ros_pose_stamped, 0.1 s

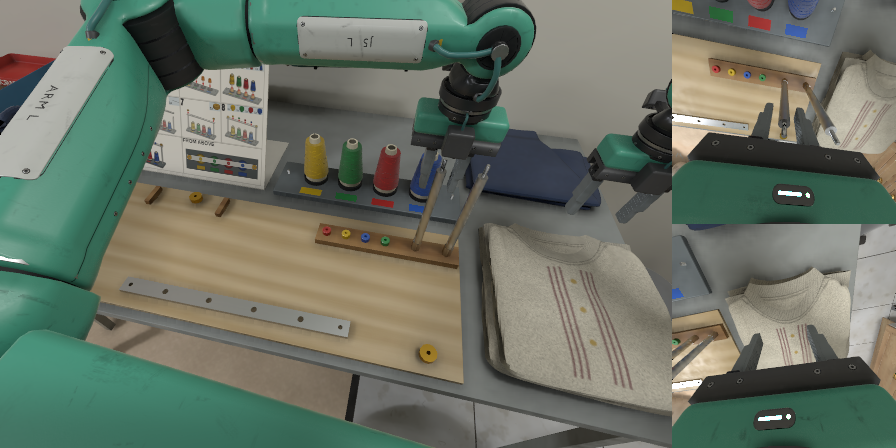R 571 -289 165, -1 0 -100, 3 -100 0, 66. L 527 -28 202, 0 1 -100, 4 -100 -1, 32. Base. Head 15 50. Camera 130 35 536, 62 16 -77, 25 -97 1
right_pose: {position: {x: 0.5709, y: -0.2887, z: 0.1650}, orientation: {x: -1.000, y: -0.014, z: 0.003, w: 0.002}}
right_gripper: {position: 0.0661}
left_pose: {position: {x: 0.5269, y: -0.0277, z: 0.2023}, orientation: {x: -1.000, y: -0.021, z: 0.002, w: 0.003}}
left_gripper: {position: 0.0320}
base: {forward: 0.0000, left: 0.0000, turn_left: 0.000}
head: {pan: 0.257, tilt: 0.868}

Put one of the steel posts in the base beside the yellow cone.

right_pose: {position: {x: 0.5709, y: -0.2888, z: 0.1650}, orientation: {x: -1.000, y: -0.014, z: 0.003, w: 0.002}}
left_pose: {position: {x: 0.5271, y: -0.0277, z: 0.1947}, orientation: {x: -1.000, y: -0.021, z: 0.001, w: 0.002}}
base: {forward: -0.0001, left: 0.0000, turn_left: 0.000}
head: {pan: 0.255, tilt: 0.866}
